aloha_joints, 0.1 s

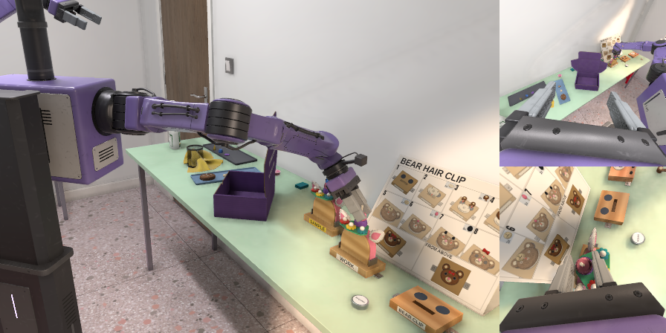R joints 75 112 81 84 36 77 73, 206 -831 155, -18 -59 -79, -95 31 -1, 34. L joints 135 59 88 97 129 79 -61, 438 111 637, 17 -87 -47, -98 -12 -15, 94. Torso joints 756. Base. Camera -836 -795 647, 91 24 -34, 26 -97 0
[2.359, 1.021, 1.533, 1.698, 2.249, 1.375, -1.059, 1.00, 1.317, 1.962, 1.415, 1.465, 0.621, 1.335, 1.275, 0.36, 0.756, 0.000, 0.000, 0.000]

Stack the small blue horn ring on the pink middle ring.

[2.359, 1.022, 1.533, 1.698, 2.249, 1.375, -1.060, 1.00, 1.308, 1.984, 1.452, 1.509, 0.602, 1.380, 1.263, 0.36, 0.756, 0.000, 0.000, 0.000]
